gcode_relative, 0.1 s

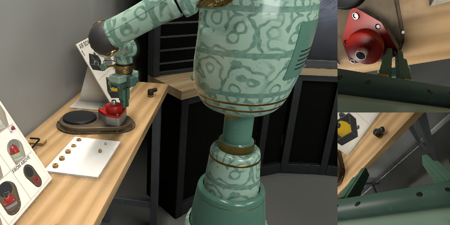R 323 -306 954, 73 29 -62, 4 -92 -39, 110. L 415 96 933, -1 0 -100, -1 -100 0, 9. Base. Camera -426 1113 1422, 50 -79 -37, -84 -55 4

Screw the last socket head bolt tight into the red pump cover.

T2 G91 G1 X-0.4 Y0.2 Z0.0 A0.1 B-0.1 C-11.3 S0.0
